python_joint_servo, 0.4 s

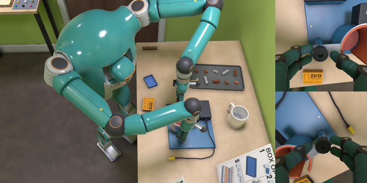R joints 92 20 -66 67 -102 92 -38, 520 33 121, 1 0 -100, 21 -98 0, 32, tips 0 -25 146, 12 24 147, -12 24 146. L joints 105 66 -100 126 -94 63 31, 386 160 119, 7 -4 -100, 63 -77 8, 32, tips 0 25 145, 12 -24 147, -12 -25 147. Torso joints 468. Base. Camera 742 -474 1262, -39 38 -84, 71 70 -2
right.servo_j([1.598, 0.355, -1.148, 1.176, -1.774, 1.607, -0.666])
right.gripper.move(0.032)
right.move_thumb(0.000, -0.025, 0.146)
right.move_index(0.012, 0.024, 0.147)
right.move_middle(-0.012, 0.024, 0.146)
left.servo_j([1.838, 1.150, -1.752, 2.194, -1.633, 1.095, 0.542])
left.gripper.move(0.032)
left.move_thumb(0.000, 0.025, 0.145)
left.move_index(0.012, -0.024, 0.147)
left.move_middle(-0.012, -0.025, 0.147)
torso.move(0.468)
base.move(0.000, 0.000, 0.000)

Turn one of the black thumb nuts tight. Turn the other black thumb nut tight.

right.servo_j([1.627, 0.379, -1.195, 1.201, -1.724, 1.577, -1.567])
right.move_index(0.012, 0.023, 0.146)
left.servo_j([1.825, 1.161, -1.727, 2.199, -1.637, 1.113, 1.445])
left.gripper.move(0.033)
left.move_index(0.012, -0.024, 0.146)
left.move_middle(-0.012, -0.024, 0.147)
torso.move(0.467)
